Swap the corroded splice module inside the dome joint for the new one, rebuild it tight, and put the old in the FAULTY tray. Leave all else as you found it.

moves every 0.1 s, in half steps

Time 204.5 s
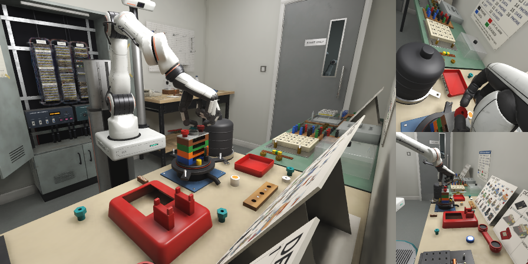C516 R502544424503600500599497516008t524545655i525586657m509563591r485560581l469559573e413451495

R496502498503412499500
R497500496503404499500
R497500496502412501500
R497500496504450502500
Rt501512495i503486494m500500499r500500499
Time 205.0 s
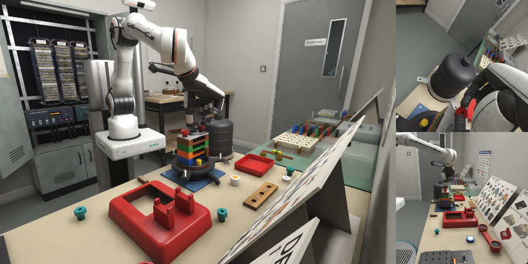C516 R502544424502600502562497578008t525545655i525586657m509564590r485561580l469559573e426460477

Rt500503499i501497499m500500499r500500499
R496498498t500499500i500501500m500500501r500500501
R496498498t500498500i499502500m500500501r500500501
Rt500497500i499502500
Rt500496500i500503500
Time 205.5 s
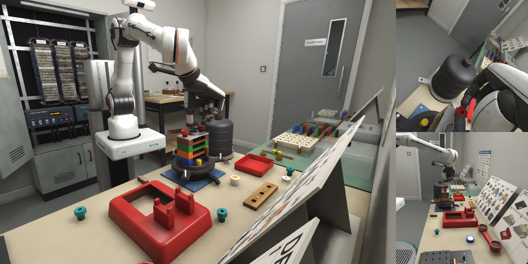C516 R502544424502600503562497578011t525544655i525588657m509564590r486561581l469559573e426460476

Rt500496500i500505500m500499504r500499502l500499502
Rt500498500i500505499m500499508r500500505l501497504
Ri499502499m500500508r500500506l501497508
R499498502m500500508r500500506l501499505
Ri500499500m500499507r500499503l501500503
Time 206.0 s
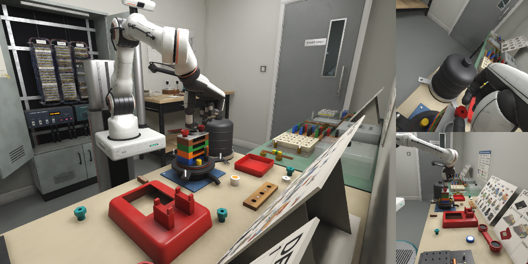C516 R502544424502600503562497578016t525541655i524593657m509563599r486560587l469556580e426461476

R499500502r500500503l501500502
Rr500500503l500500502
Rm499500502r500500503l500500502
Rr500499502l500500503
R497498501500530500500m500500501
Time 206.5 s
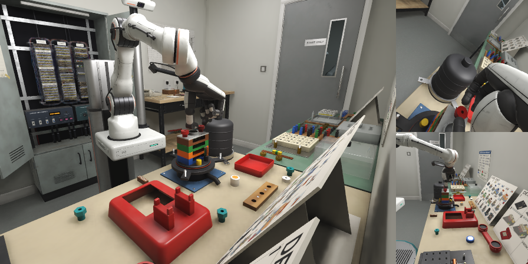C516 R502545424502600503562497578015t525541655i525593657m509562605r486560591l469556583e426461476

R496496503498570499500r500499501
R494492503498592499500r500499501l501500501
R496494503498594499500r500499501
R497498501496586498500r500499501
R496498503496576498500r500499501
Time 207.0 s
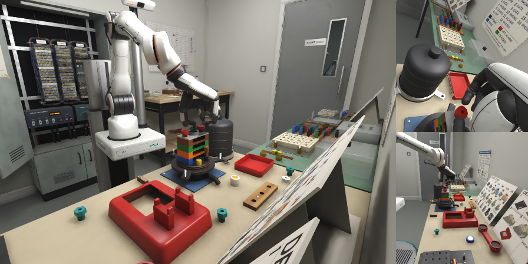C516 R502544424502600502599498515015t525541655i525593657m509562605r486558593l470556585e413451494

R496496503496566498500
R499498502496560500500
R498498504496556500500
R498496504496546500500
R497496501496540500500
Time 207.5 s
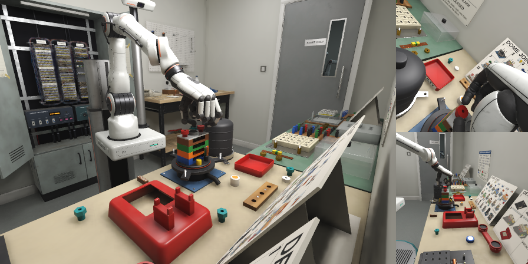C516 R502544424502600500592498461015t525541655i525593657m509562605r486557594l470556585e405448508

R499498502497538501500
R499498502498536499500
R499496502498536499500
R499498502497536501500
R500498500497536501500
